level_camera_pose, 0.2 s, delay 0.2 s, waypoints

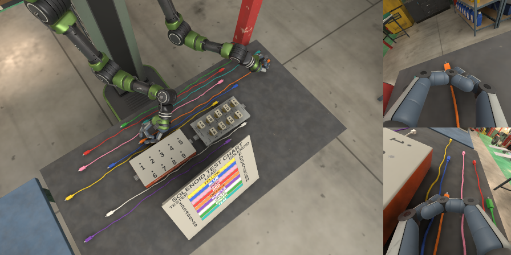R -215 1130 400, -73 47 -50, -68 -39 62, 1, tips 0 -19 146, 12 -21 98, -12 18 147. L 428 1132 860, 72 47 52, 36 39 -85, 0, tips 0 19 146, 12 22 98, -12 -18 146. Base. Camera 1979, 1 93 38, 100 -1 0
R446783350427547450432461562001t500500500i500500500m500500500 L607783465572547552536539415000t500500500i500500500m500500500 B500500500

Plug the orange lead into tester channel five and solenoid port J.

R445784350427547450432461562001i500500501m500501500 L609785466572547551535539415000i500500499m500499500
